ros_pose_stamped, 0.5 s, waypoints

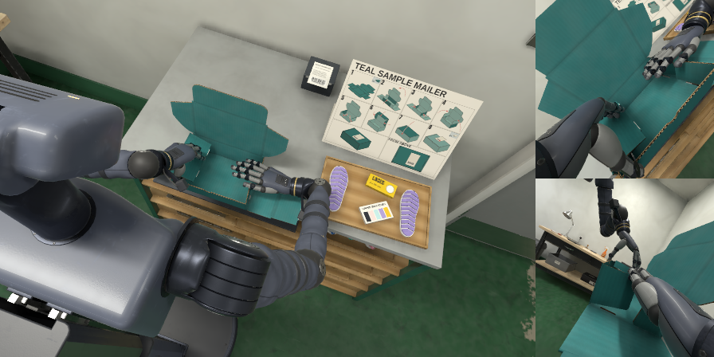R 434 -156 835, -15 62 -77, 5 78 62, 28, tips 46 106 76, 27 143 96, 4 153 102, -18 145 97, -40 124 83. L 400 39 902, 9 -3 -100, -96 28 -9, 96, tips 15 9 123, 21 -104 125, 3 -100 127, -12 -107 121, -28 -104 102. Base. Camera -39 -268 1856, 46 7 -88, 32 -94 10
right_pose: {position: {x: 0.4340, y: -0.1561, z: 0.8347}, orientation: {x: 0.002, y: -0.940, z: -0.332, w: 0.081}}
right_gripper: {position: 0.0276}
right_thumb: {thumb_x: 0.0457, thumb_y: 0.1057, thumb_z: 0.0757}
right_index: {index_x: 0.0270, index_y: 0.1432, index_z: 0.0964}
right_middle: {middle_x: 0.0041, middle_y: 0.1534, middle_z: 0.1022}
right_ring: {ring_x: -0.0178, ring_y: 0.1446, ring_z: 0.0970}
right_little: {little_x: -0.0395, little_y: 0.1243, little_z: 0.0831}
left_pose: {position: {x: 0.4002, y: 0.0385, z: 0.9024}, orientation: {x: -0.598, y: 0.800, z: -0.039, w: 0.025}}
left_gripper: {position: 0.0960}
left_thumb: {thumb_x: 0.0146, thumb_y: 0.0094, thumb_z: 0.1226}
left_index: {index_x: 0.0210, index_y: -0.1043, index_z: 0.1247}
left_middle: {middle_x: 0.0026, middle_y: -0.1004, middle_z: 0.1271}
left_ring: {ring_x: -0.0124, ring_y: -0.1067, ring_z: 0.1213}
left_little: {little_x: -0.0280, little_y: -0.1044, little_z: 0.1022}
base: {forward: 0.0000, left: 0.0000, turn_left: 0.000}

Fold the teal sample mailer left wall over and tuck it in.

right_pose: {position: {x: 0.4373, y: -0.1552, z: 0.8244}, orientation: {x: 0.001, y: -0.940, z: -0.329, w: 0.087}}
right_gripper: {position: 0.0310}
right_thumb: {thumb_x: 0.0527, thumb_y: 0.1020, thumb_z: 0.0778}
right_index: {index_x: 0.0271, index_y: 0.1439, index_z: 0.0973}
right_middle: {middle_x: 0.0042, middle_y: 0.1535, middle_z: 0.1021}
right_ring: {ring_x: -0.0174, ring_y: 0.1450, ring_z: 0.0974}
right_little: {little_x: -0.0407, little_y: 0.1215, little_z: 0.0860}
left_pose: {position: {x: 0.4105, y: 0.0381, z: 0.8927}, orientation: {x: -0.600, y: 0.799, z: -0.034, w: 0.021}}
left_gripper: {position: 0.0959}
left_thumb: {thumb_x: 0.0134, thumb_y: 0.0067, thumb_z: 0.1231}
left_index: {index_x: 0.0210, index_y: -0.1060, index_z: 0.1240}
left_middle: {middle_x: 0.0037, middle_y: -0.1046, middle_z: 0.1260}
left_ring: {ring_x: -0.0123, ring_y: -0.1066, ring_z: 0.1213}
left_little: {little_x: -0.0280, little_y: -0.1039, little_z: 0.1024}
base: {forward: -0.0001, left: 0.0000, turn_left: 0.000}
